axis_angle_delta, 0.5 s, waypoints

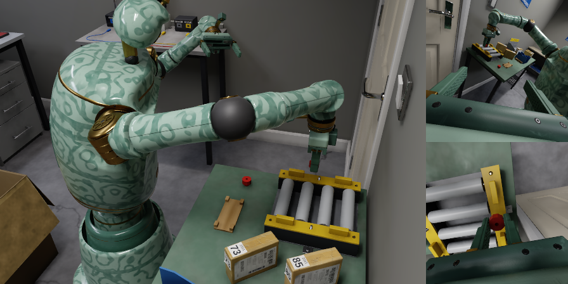R 632 -182 103, -1 0 -100, 30 96 0, 26. L 409 332 236, 25 -95 -17, -95 -28 17, 110. Base. Camera 358 -1017 760, 0 83 -56, 100 -3 -4

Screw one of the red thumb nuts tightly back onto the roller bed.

right position: 1.9 -0.6 -2.0; rotation: -0.05 -0.06 1.00 7.3; gripper: 0.0
left position: -0.1 0.0 0.0; rotation: 0.12 -0.86 0.49 0.1
base: 0.0 0.0 0.0
